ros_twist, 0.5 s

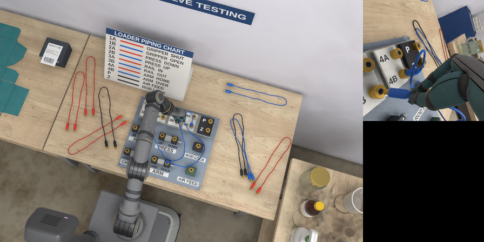R 569 -76 109, -29 -8 -95, 26 -97 0, 0, tips 15 31 106, 15 44 106, 5 37 57. Base. Camera 31 -221 1957, 28 7 -96, 29 -96 2

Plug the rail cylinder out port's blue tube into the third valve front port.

twist: {linear: {x: 0.001, y: 0.001, z: -0.015}, angular: {x: 0.00, y: 0.00, z: 0.00}}
gripper: {position: 0.000}
thumb: {thumb_x: 0.000, thumb_y: 0.000, thumb_z: 0.000}
index: {index_x: 0.000, index_y: 0.000, index_z: 0.000}
middle: {middle_x: 0.000, middle_y: 0.000, middle_z: 0.000}
cmd_vel: {linear: {x: 0.000, y: 0.000}, angular: {z: 0.000}}
